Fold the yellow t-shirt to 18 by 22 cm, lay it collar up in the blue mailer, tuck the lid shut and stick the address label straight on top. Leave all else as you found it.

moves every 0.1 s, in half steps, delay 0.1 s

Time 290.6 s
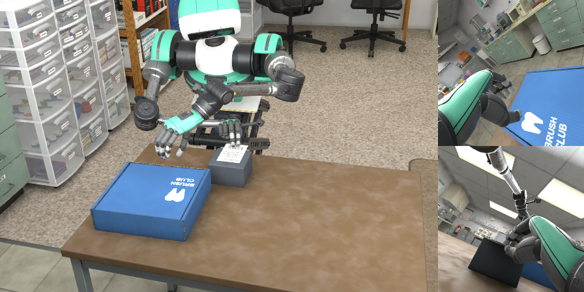C529 R503707630501533405490406467000t515542624i524553625m506555626r490540563l479539557e420701683 L456676566472595485583532546040t515481624i521426625m504426625r488425621l473423609e547659641

R501498502r500500497l500500498
R501494504t501513495r500500497l500500498
R501490504503500500500e498510507
R502488506r500501497l500501498e497512508
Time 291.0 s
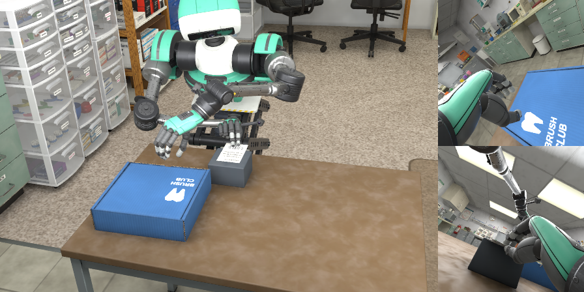C529 R503706630501533406491406467000t515542623i524553625m506554625r490540559l479540554e420701683 L456676566472595485583532546040t515481624i521426625m504426625r488425621l473423609e547659641

R501486507502500499500e498510507
R502484509502500499500e498506504
R502486509r499501499l500501499e498506504
R501486504502500499500e498506504
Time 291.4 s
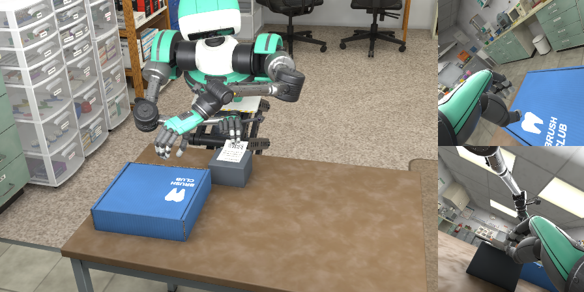C529 R503704631501535406490407465000t515542623i524552625m506553625r490541557l479540552e420703684 L456676566472595485583532546040t515481624i521426625m504426625r488425621l473423609e547659641

R500486500503500497500e498506504
R499488498m500494497r500502499l500501499e497504503
R498488501503500500500e497504503
R498486501503500500500e498504504
